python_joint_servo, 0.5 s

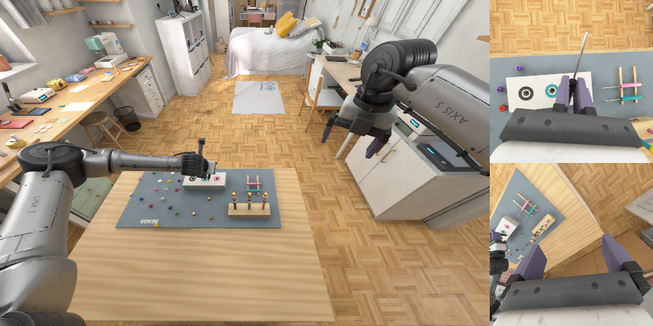R joints 112 5 -98 54 -69 98 -131, 624 -13 431, 0 0 -100, 0 -100 0, 94. L joints 87 69 -111 109 39 -55 -98, 549 428 135, 59 20 -78, 32 -95 1, 11. Torso joints 375. Base. Camera 226 41 702, 56 35 -75, 53 -85 0
right.servo_j([1.948, 0.087, -1.707, 0.941, -1.207, 1.710, -2.287])
right.gripper.move(0.094)
left.servo_j([1.522, 1.200, -1.932, 1.901, 0.688, -0.958, -1.719])
left.gripper.move(0.011)
torso.move(0.375)
base.move(0.000, 0.000, 0.000)

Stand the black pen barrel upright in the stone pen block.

left.servo_j([1.388, 1.397, -1.902, 1.997, 0.111, -0.699, -1.529])
left.gripper.move(0.000)
